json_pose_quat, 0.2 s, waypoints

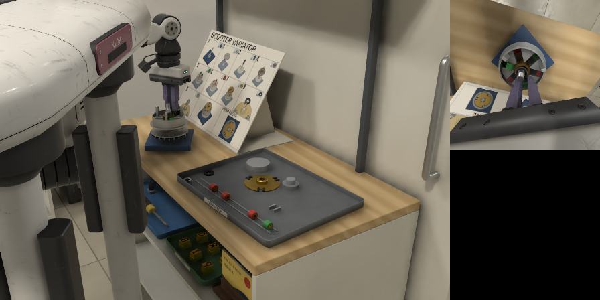R 792 -119 107, 0 -2 -100, 46 89 -1, 13. Base. Camera -541 -380 558, 91 8 -40, 8 -100 -1
{"arm": {"position": [0.792, -0.119, 0.107], "rotation": [0.004, 0.237, 0.971, -0.007], "gripper": 0.013}, "base": [0.000, 0.000, 0.000]}

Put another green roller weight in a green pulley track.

{"arm": {"position": [0.791, -0.119, 0.101], "gripper": 0.007}}
